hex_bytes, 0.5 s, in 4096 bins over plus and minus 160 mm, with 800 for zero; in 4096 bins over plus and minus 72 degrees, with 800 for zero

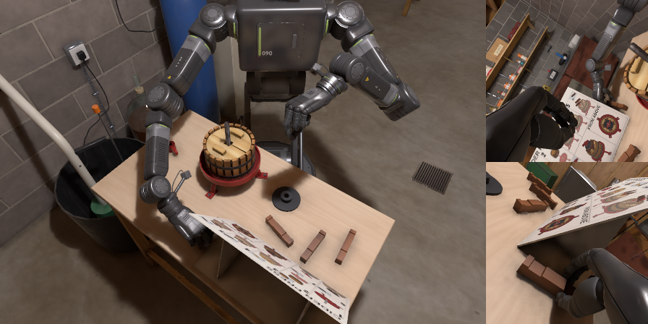R -156 924 443, 14 98 -10, 80 -18 -57, 15, tips 15 33 124, 23 63 125, 6 63 125, -10 40 62, -21 39 56. L 113 626 597, -22 87 -45, 87 38 30, 0, tips 15 -43 123, 24 -50 125, 6 -51 125, -10 -41 60, -21 -40 54. Base. Camera 949, -2 78 63, 100 3 0

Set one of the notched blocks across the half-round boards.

85C78F514800800800FF98008008008008008008008008008028047D87F68107D5800800800800800800FFE800800800800800800800800800800800800800800800800800800
